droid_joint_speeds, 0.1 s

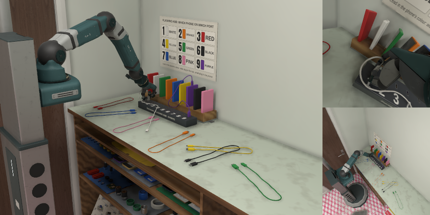R joints -18 67 82 -11 21, 697 233 47, 5 24 -97, 100 2 5, 4, tips 19 33 106, 19 60 108, 6 45 63. Torso joints 741. Base. Camera -549 -1573 732, 56 76 -32, 80 -60 -1

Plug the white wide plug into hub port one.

[0.01, 0.00, 0.00, 0.00, -0.01, 1.00, 0.000, 0.000, 0.000, 0.000, 0.000, 0.000, 0.000, 0.000, 0.000, 0.000, 0.000, 0.000, 0.00]
